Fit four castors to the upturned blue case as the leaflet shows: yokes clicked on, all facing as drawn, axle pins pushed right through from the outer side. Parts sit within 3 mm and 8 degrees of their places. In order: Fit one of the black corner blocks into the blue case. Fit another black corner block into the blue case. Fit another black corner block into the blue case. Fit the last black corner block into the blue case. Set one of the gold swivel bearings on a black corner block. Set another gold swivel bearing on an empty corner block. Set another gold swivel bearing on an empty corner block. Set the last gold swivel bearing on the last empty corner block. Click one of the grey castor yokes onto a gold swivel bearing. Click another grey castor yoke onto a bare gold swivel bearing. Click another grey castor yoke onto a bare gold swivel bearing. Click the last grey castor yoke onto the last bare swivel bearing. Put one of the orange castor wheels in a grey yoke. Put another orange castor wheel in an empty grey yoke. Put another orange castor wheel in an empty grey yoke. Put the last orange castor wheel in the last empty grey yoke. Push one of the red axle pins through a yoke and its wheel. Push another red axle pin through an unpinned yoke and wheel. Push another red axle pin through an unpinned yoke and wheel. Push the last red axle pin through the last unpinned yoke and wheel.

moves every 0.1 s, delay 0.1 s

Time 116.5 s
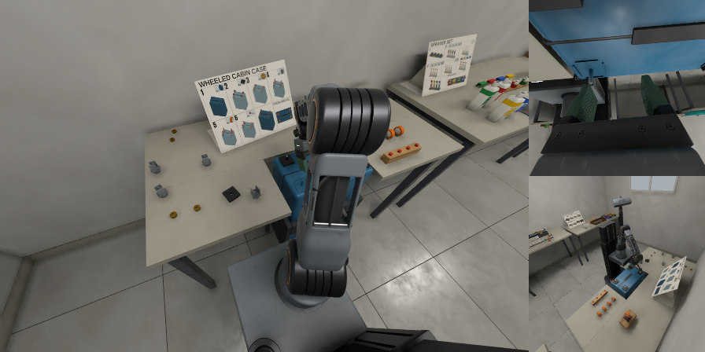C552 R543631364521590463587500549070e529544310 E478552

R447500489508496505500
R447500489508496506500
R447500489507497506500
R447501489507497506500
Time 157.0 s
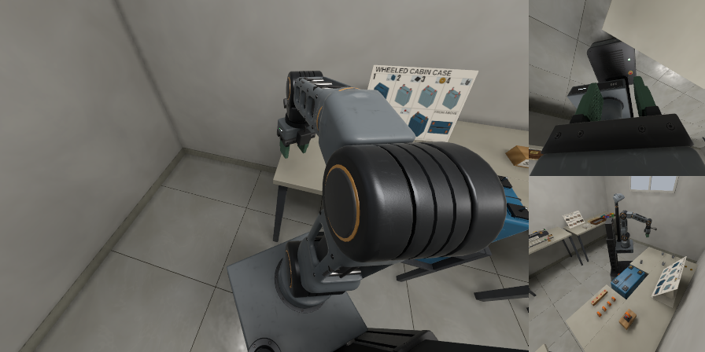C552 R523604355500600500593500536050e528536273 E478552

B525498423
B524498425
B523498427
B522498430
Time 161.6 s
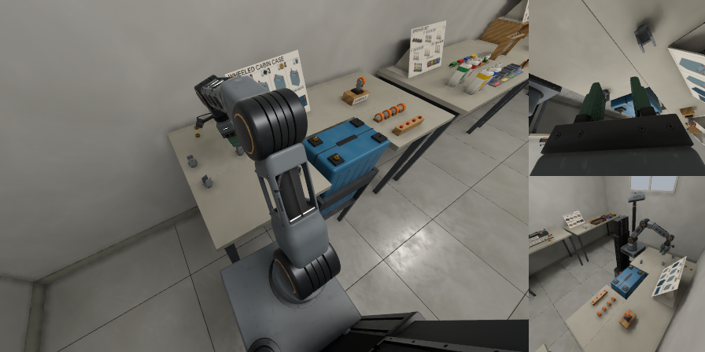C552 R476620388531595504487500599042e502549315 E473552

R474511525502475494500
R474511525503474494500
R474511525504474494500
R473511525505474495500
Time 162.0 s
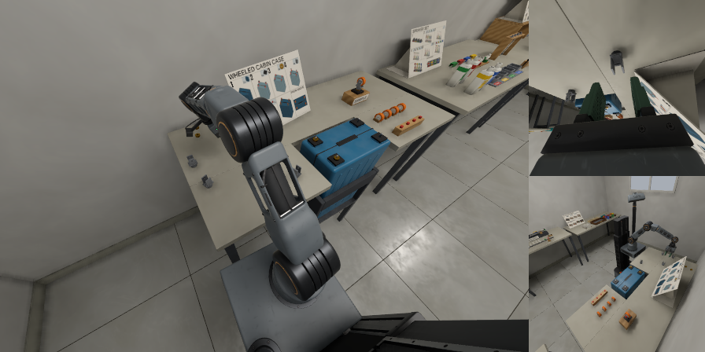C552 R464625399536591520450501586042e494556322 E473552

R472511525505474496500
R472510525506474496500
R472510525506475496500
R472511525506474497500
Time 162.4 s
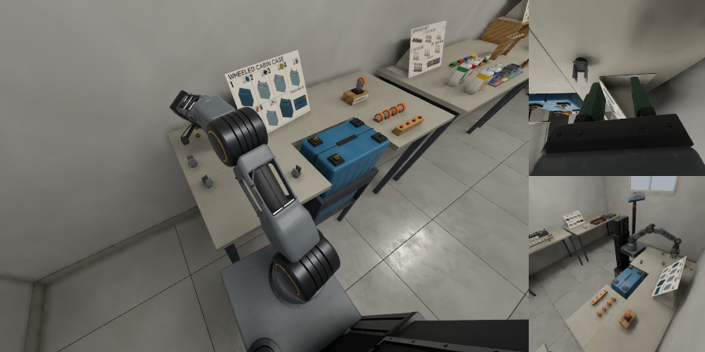C552 R452629410531587540420501560042e487564326 E473552

R471511526507474498500
R471510525507474499500
R471510525507474499500
R471509525508474500500
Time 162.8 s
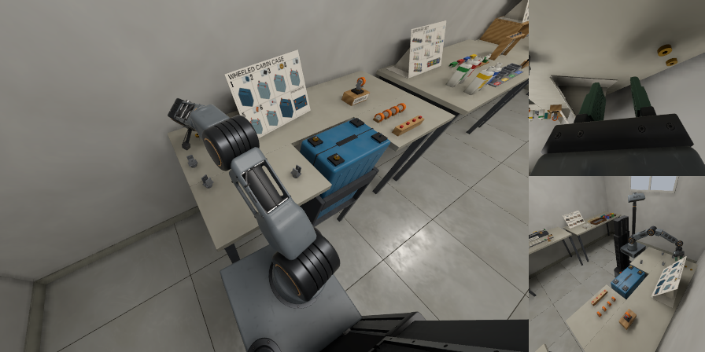C552 R439635421515581556403501525042e483571329 E473552

R470509525508474501500
R471509524508475501500
R473509522507476502500
R476508520506478502500
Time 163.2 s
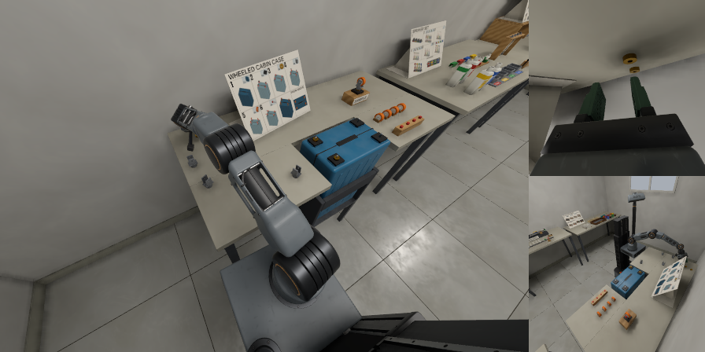C552 R424640433488574566402501482042e480582335 E473552

R483505515505484502500
R489502509503491502500
R495499505502496502500
hold
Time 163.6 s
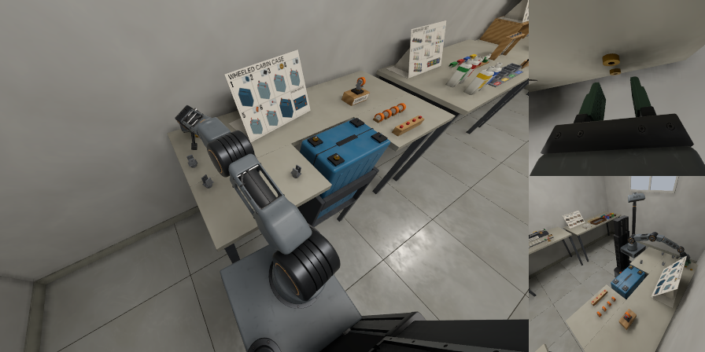C552 R418642437476571566406500466042e479587338 E473552

R501499501500500500500
hold
hold
hold
R501504499
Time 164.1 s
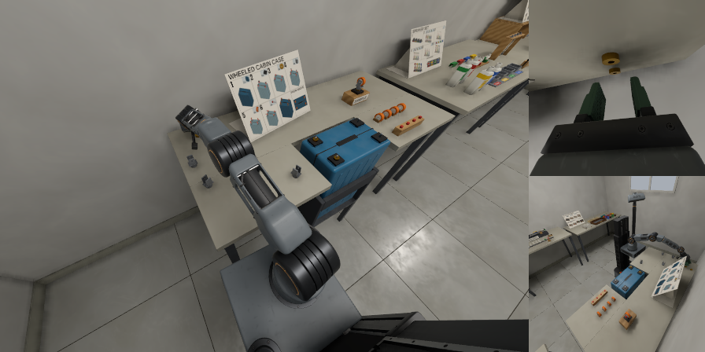C552 R418641437476571567406500466042e480588338 E473552

R502508498
R502513498
R501516498499500500460
R501515499499500500460
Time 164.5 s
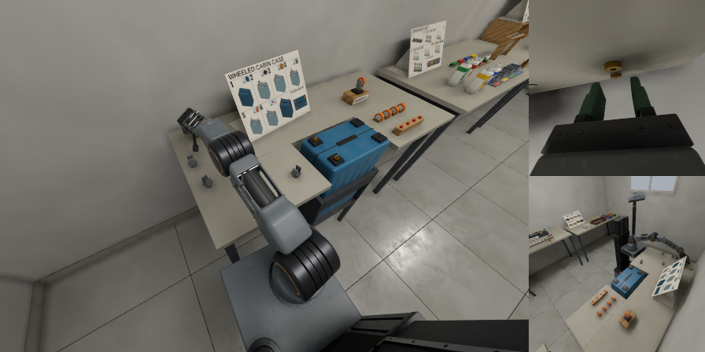C552 R419645437476570567406500466042e480588338 E473552

R501510500500500500460
R500505500
hold
R499500500500500501467
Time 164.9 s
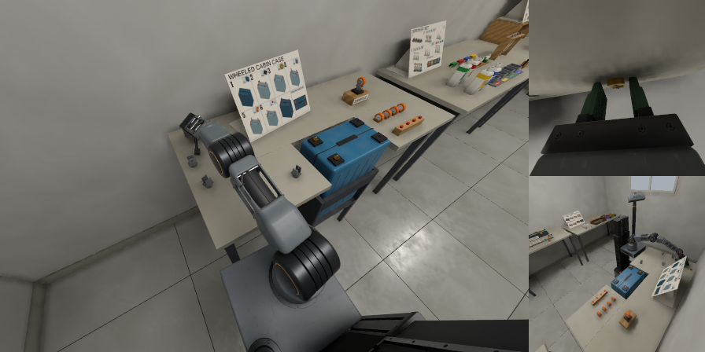C552 R419649437476571566406500466029e479590338 E473552

R500500500
hold
hold
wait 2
R500494500
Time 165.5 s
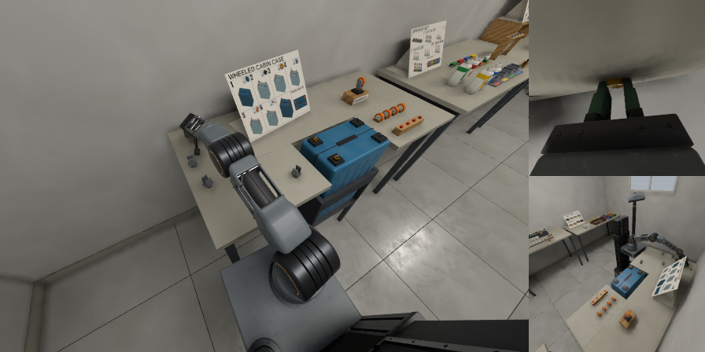C552 R419649437475571566406500466022e479589338 E473552

R500485500
R501471499
R503462496
R508459489
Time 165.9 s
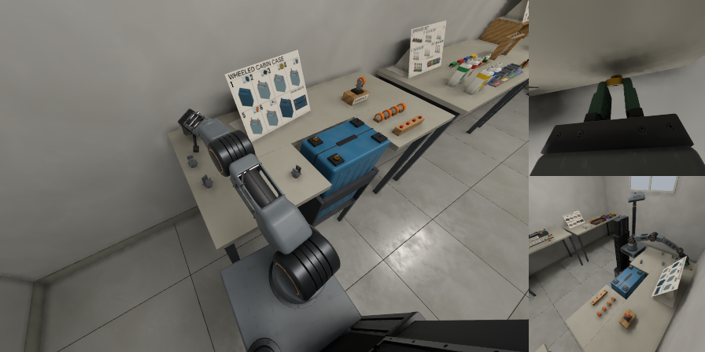C552 R419643436475571566406500466022e480586337 E473552

R513462482
R522475475
R532490471500502499500
R543498478499507500500
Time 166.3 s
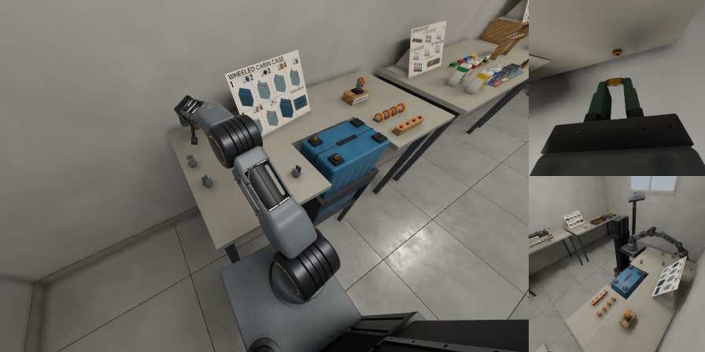C552 R427627427476570567406500466022e488565327 E473552

R551500487499510500500
R556501495499512500500
R557501498500513499500
R557501500500513499500
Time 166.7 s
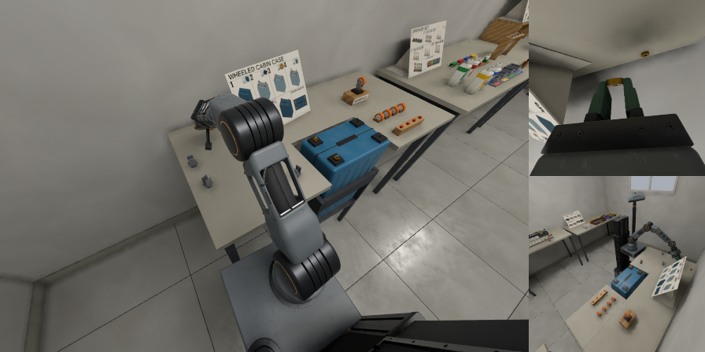C552 R447627422484571569402499478022e496556323 E473552

R558501500499513500500
R558500500499513500500
R557500500500513500500
R557501500500513499500
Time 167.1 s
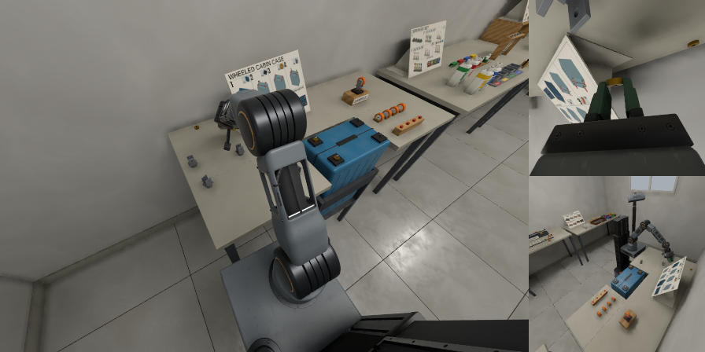C552 R472627421498571570400499497022e504551319 E473552

R558501500500513499500
R557500500500513500500
R556500500500513500500
R556500499500513500500
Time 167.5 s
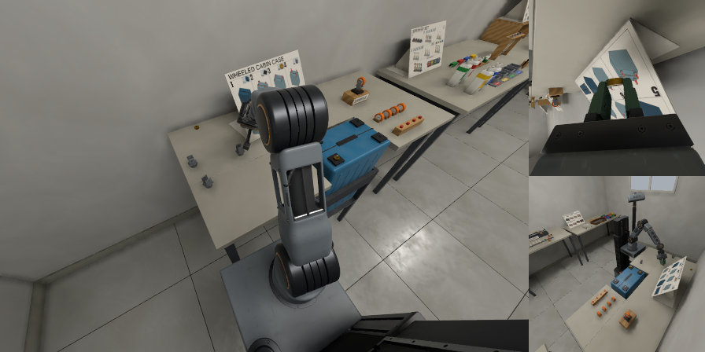C552 R497627421512571570401499517022e512548317 E473552

R557500499500513500500
R557500499500513499500
R557500499500513499500
R556500499500513500500
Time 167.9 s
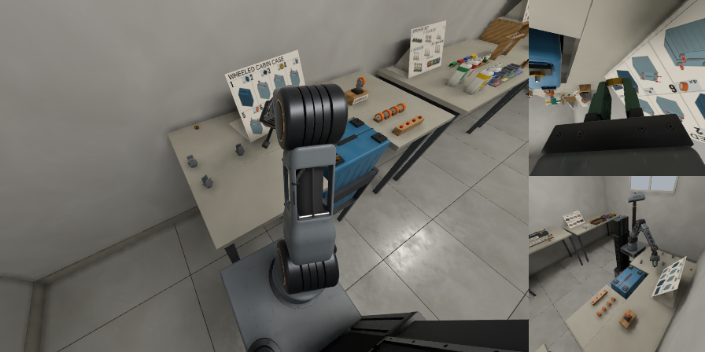C552 R522627420525571566407499536022e519546317 E473552

R556500499500513500500
R556500499499513499500
R556500499500512499500
R556500498500512500500
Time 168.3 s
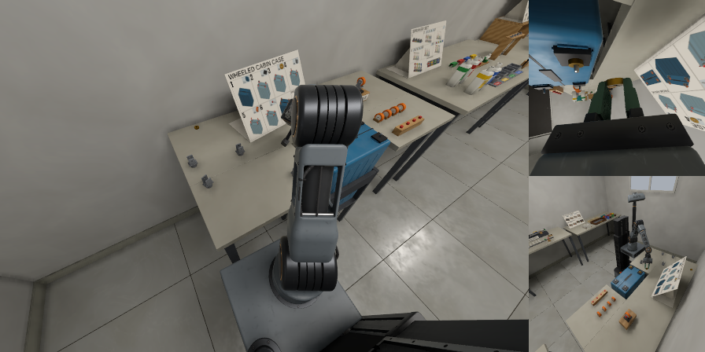C552 R547627420538571560415500553022e525547318 E473552

R556500498500513500500
R556499499500513500500
R556499499500513499500
R556500498500513499500
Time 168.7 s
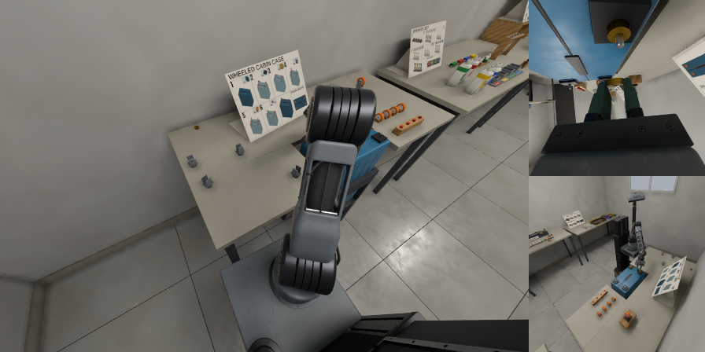C552 R576627419549571550429500570022e535551323 E473552

R556500498500513500500
R556500498500512500500
R555500499500512499500
R555500499500513499500
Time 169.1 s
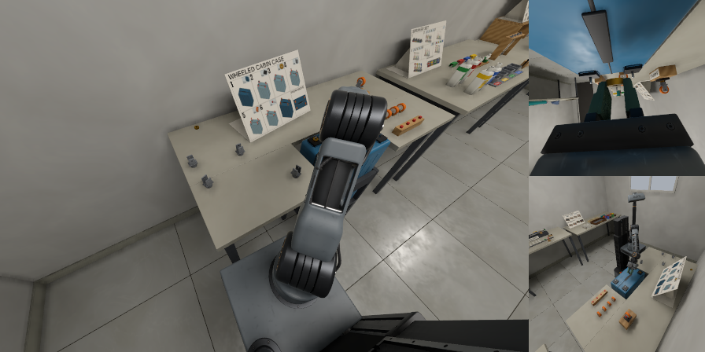C552 R597627418557571541442500581022e542555326 E473552

R555500498500513499500
R551499498501511500500
R544499499501510500500
R531500500500507499500
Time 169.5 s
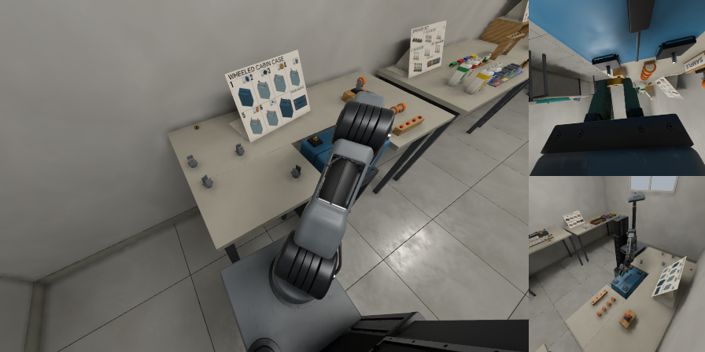C552 R621627416564571529458500591022e552564331 E473552

R519500500500504499500
R508499500
hold
hold
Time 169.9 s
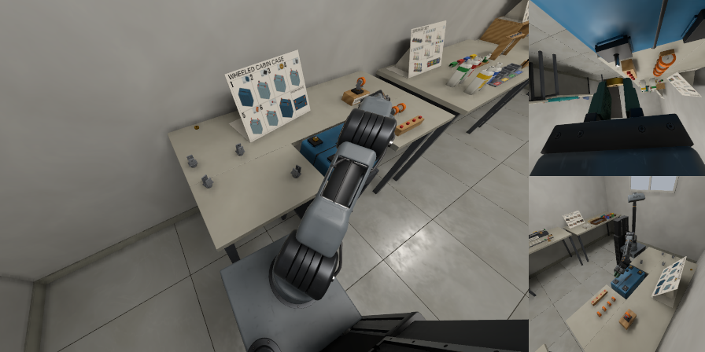C552 R631627416566571525465500594022e556569334 E473552

hold
hold
R505503503
R510507507
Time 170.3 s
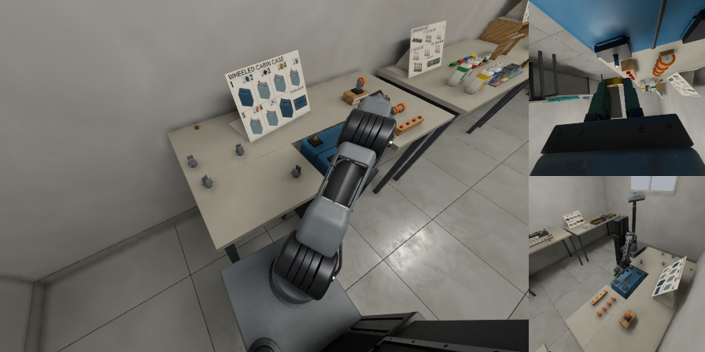C552 R632628417566571525465500594022e557571335 E473552

R512512508
R511514507
R507512504
R502510501
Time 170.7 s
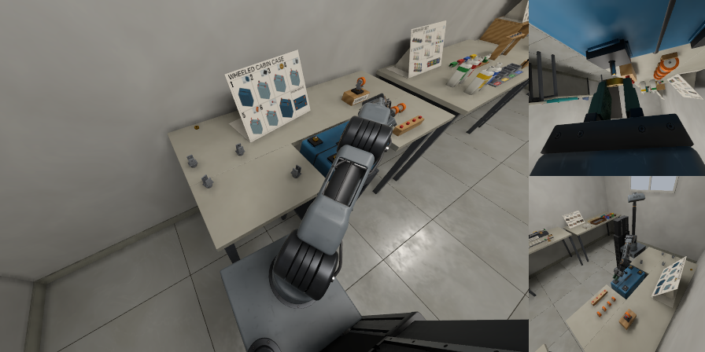C552 R636633419566571525465500594022e559577337 E473552

R499510500
R499512500
R500512500
R500508500
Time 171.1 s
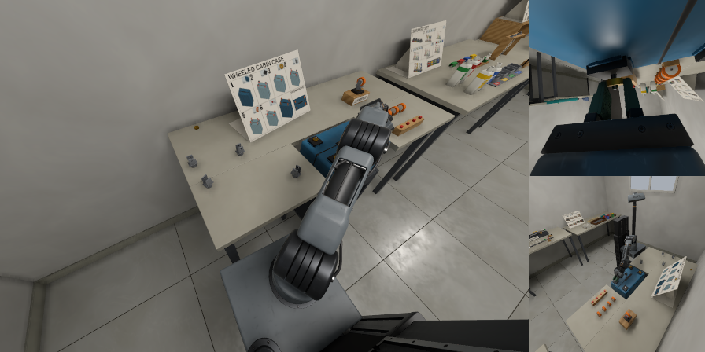C552 R636638420566571525465500594022e560579338 E473552

R500504500
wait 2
R500502500500500500518
R500501500
hold
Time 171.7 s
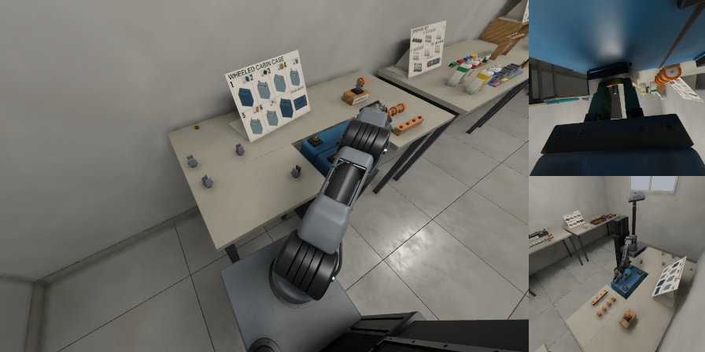C552 R636639420566570525465500594022e560579339 E473552

hold
hold
hold
hold
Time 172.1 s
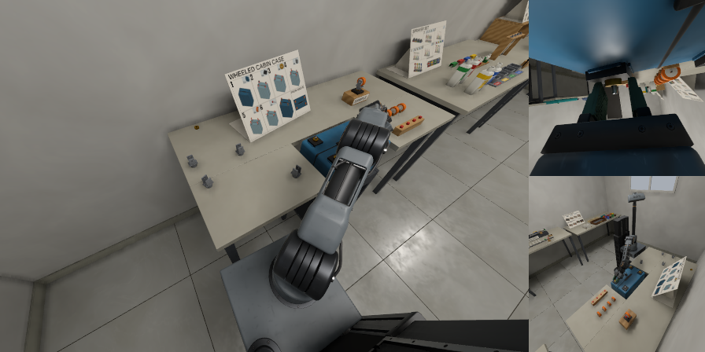C552 R636639420566570525465500594039e560579338 E473552

hold
R500495499
R500488499
R497482499
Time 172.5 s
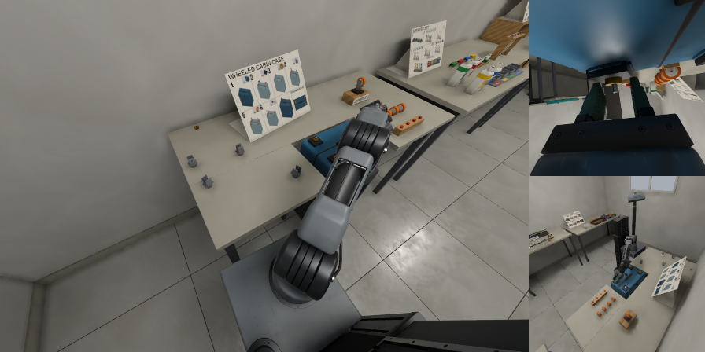C552 R636636419566571525465500594040e560578338 E473552

R492481499500499500500
R479485496500496499500
R465490492500493499500
R454494489501491499500
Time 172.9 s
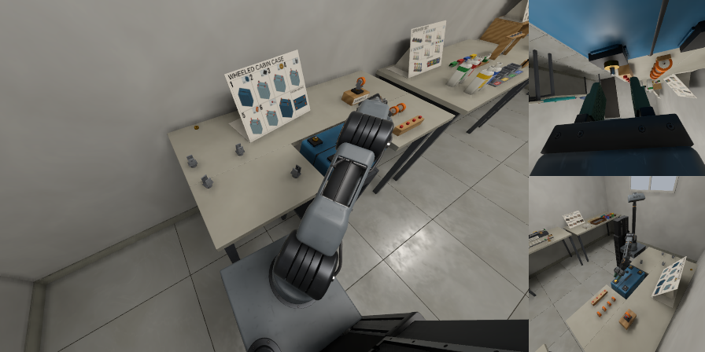C552 R629631418566570528461500592040e557572335 E473552

R450497488501490499500
R448499488501489499500
R448500488501489499500
R448501488500489498500
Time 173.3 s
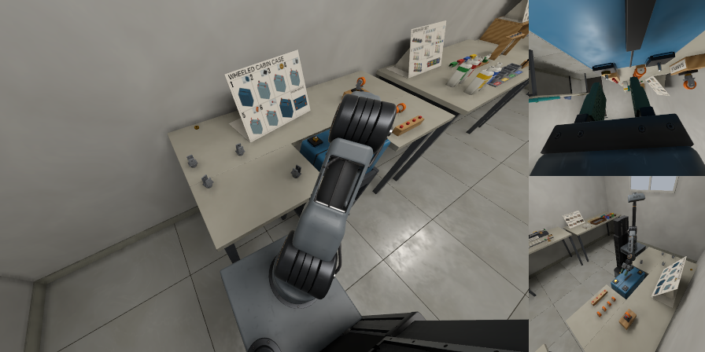C552 R607629413562568539447500585040e546557327 E473552

R447501487500489498500
R447500487501490499500
R448500488501490500500
R448501488501489499500
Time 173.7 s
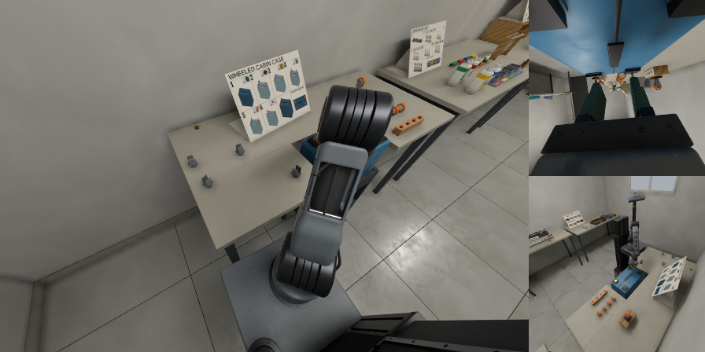C552 R584629408557565550434500575040e536548318 E473552

R447500489501489499500
R447500491501489499500
R447500492502489499500
R446500495502489499500
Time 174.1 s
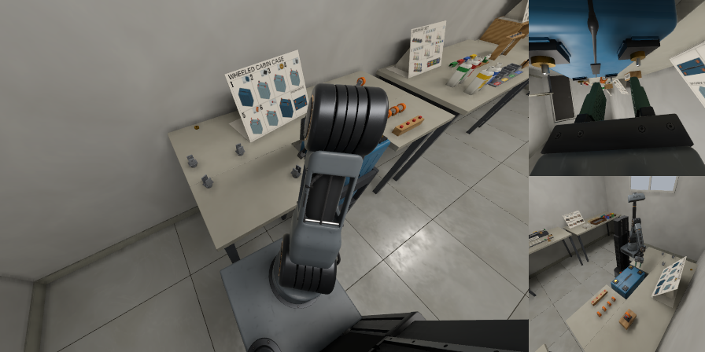C552 R561629403549563560422500563040e529543310 E473552

R445500497501489499500
R445500500501489499500
R446499503502489499500
R445500505502488500500
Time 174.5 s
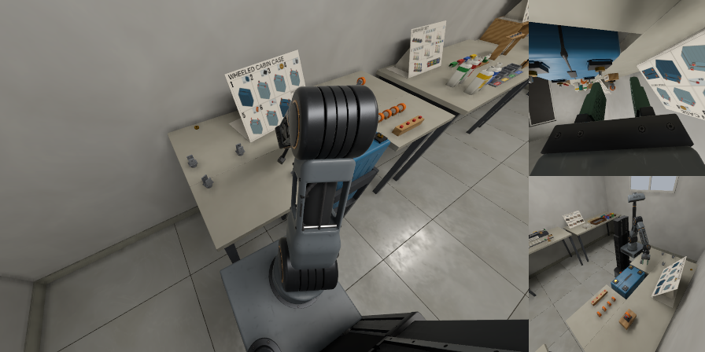C552 R537629402539561569413501549040e522541306 E473552

R445500508502488500500
R446500510502489499500
R446500513502489499500
R447500515502489500500
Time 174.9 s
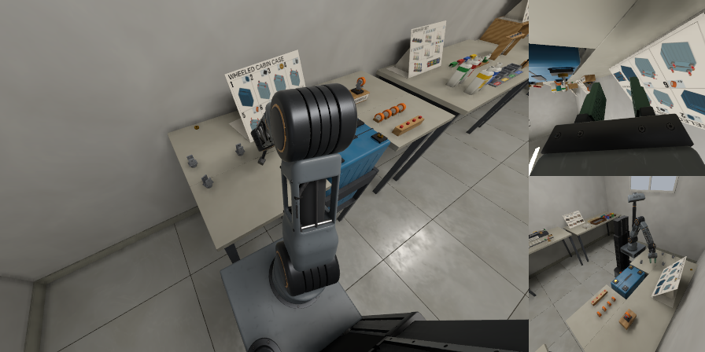C552 R513629406528558576406501534040e516542307 E473552

R448499517502489500500
R448499519502489500500
R449500521502489500500
R450500524502490500500
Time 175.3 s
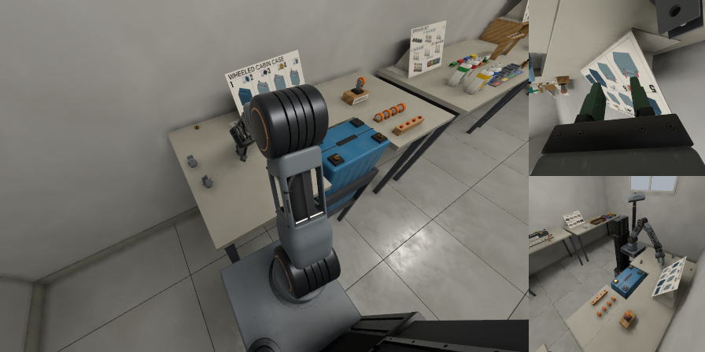C552 R490629413515556581402500518040e509546313 E473552

R450499525502490500500
R450499525502489501500
R450499526503489501500
R451499526503490500500
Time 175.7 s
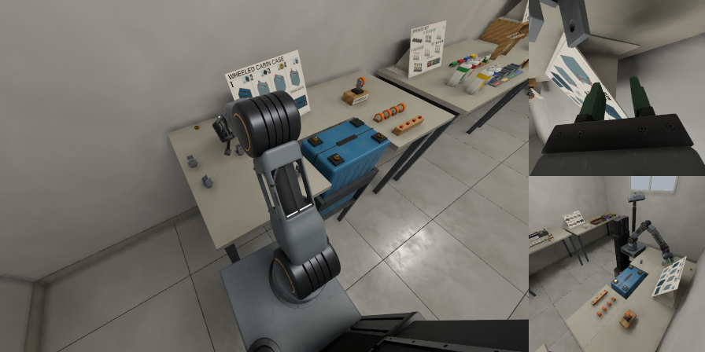C552 R468628424502554584400500503040e501552320 E473552

R451499525502490500500
R451499525502489501500
R450499526503489501500
R450500526503490501500
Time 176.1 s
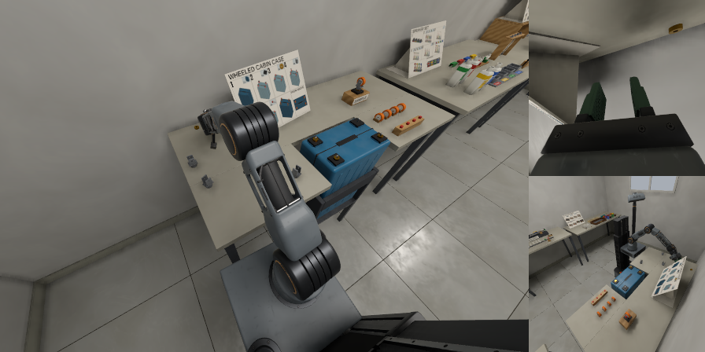C552 R447628435489551585401500488040e493562328 E473552

R450502525502490501500
R452506525502490501500
R454510525503490501500
R461518521503492501500
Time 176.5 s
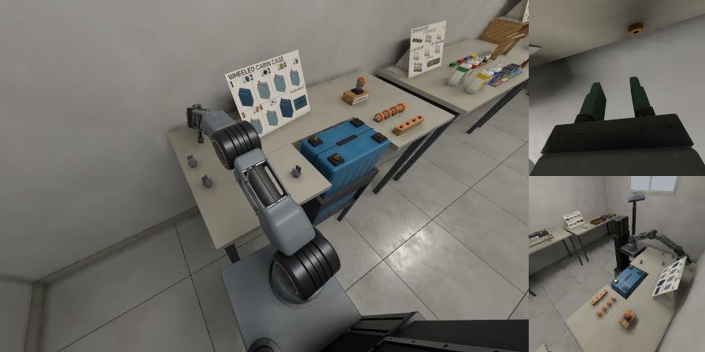C552 R425631446477549584404500473040e484579336 E473552

R470523516502494500500
R483521510502496500500
R494516504501498501500
R499508502
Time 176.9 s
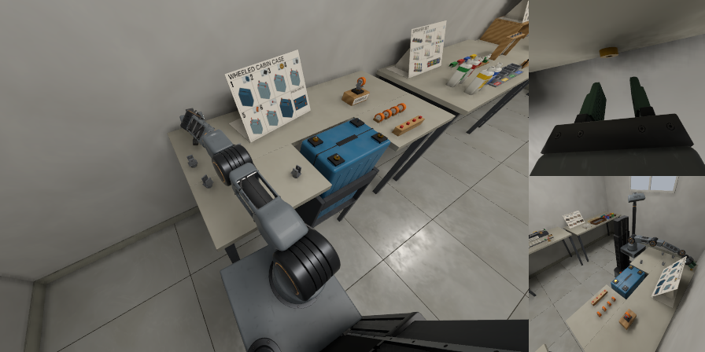C552 R414639451470547583406500466040e478603342 E473552

hold
hold
hold
hold
R501503500
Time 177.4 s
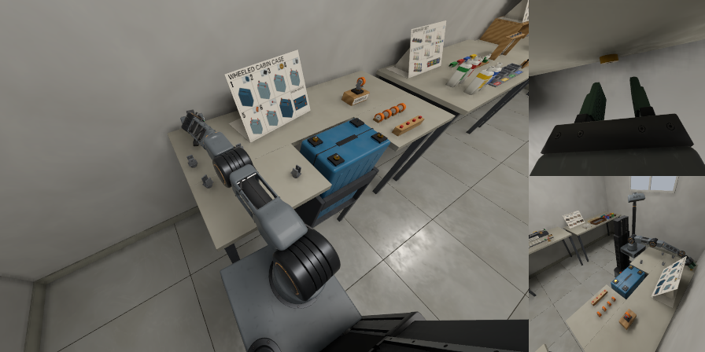C552 R414641452469547583406500466040e478606342 E473552

R502507499
R502513499
R501516500500500500460
R501515500
